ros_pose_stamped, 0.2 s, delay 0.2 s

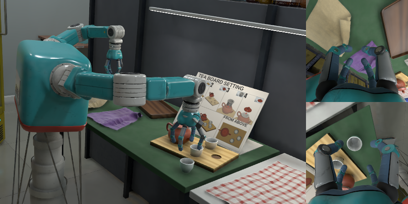R 413 -475 109, 1 0 -100, -61 79 -1, 83, tips 0 -49 124, 48 0 123, 0 48 124, -48 0 123. L 377 279 183, -1 0 -100, 96 28 -1, 34, tips 0 24 123, 24 0 123, 0 -24 123, -24 0 123. Base. Camera -219 -1496 628, 41 86 -30, 91 -40 9
right_pose: {position: {x: 0.4134, y: -0.4752, z: 0.1086}, orientation: {x: -0.325, y: 0.946, z: -0.003, w: 0.002}}
right_gripper: {position: 0.0835}
right_thumb: {thumb_x: 0.0000, thumb_y: -0.0485, thumb_z: 0.1237}
right_index: {index_x: 0.0480, index_y: 0.0000, index_z: 0.1230}
right_middle: {middle_x: 0.0000, middle_y: 0.0483, middle_z: 0.1235}
right_ring: {ring_x: -0.0484, ring_y: 0.0000, ring_z: 0.1233}
left_pose: {position: {x: 0.3775, y: 0.2790, z: 0.1831}, orientation: {x: -0.598, y: -0.801, z: 0.003, w: 0.002}}
left_gripper: {position: 0.0343}
left_thumb: {thumb_x: 0.0000, thumb_y: 0.0235, thumb_z: 0.1228}
left_index: {index_x: 0.0240, index_y: 0.0000, index_z: 0.1232}
left_middle: {middle_x: 0.0000, middle_y: -0.0241, middle_z: 0.1232}
left_ring: {ring_x: -0.0242, ring_y: 0.0000, ring_z: 0.1232}
base: {forward: 0.0000, left: 0.0000, turn_left: 0.000}

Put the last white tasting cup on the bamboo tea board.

right_pose: {position: {x: 0.4198, y: -0.4815, z: 0.0717}, orientation: {x: -0.325, y: 0.946, z: -0.003, w: 0.002}}
right_gripper: {position: 0.0695}
right_thumb: {thumb_x: 0.0000, thumb_y: -0.0400, thumb_z: 0.1237}
right_index: {index_x: 0.0400, index_y: 0.0000, index_z: 0.1230}
right_middle: {middle_x: 0.0000, middle_y: 0.0410, middle_z: 0.1235}
right_ring: {ring_x: -0.0404, ring_y: 0.0000, ring_z: 0.1233}
left_pose: {position: {x: 0.3776, y: 0.2791, z: 0.1831}, orientation: {x: -0.598, y: -0.801, z: 0.003, w: 0.002}}
left_gripper: {position: 0.0341}
left_index: {index_x: 0.0238, index_y: 0.0000, index_z: 0.1232}
left_middle: {middle_x: 0.0000, middle_y: -0.0242, middle_z: 0.1232}
left_ring: {ring_x: -0.0245, ring_y: 0.0000, ring_z: 0.1232}
